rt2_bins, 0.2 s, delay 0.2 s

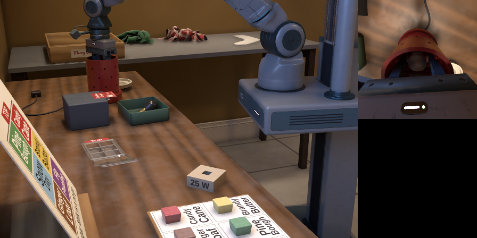R 642 -80 87, 0 1 -100, 61 -80 -1, 50. Camera 530 1412 421, -9 -94 -32, -99 10 -2

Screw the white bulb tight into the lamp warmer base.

0 128 128 128 129 127 213 138
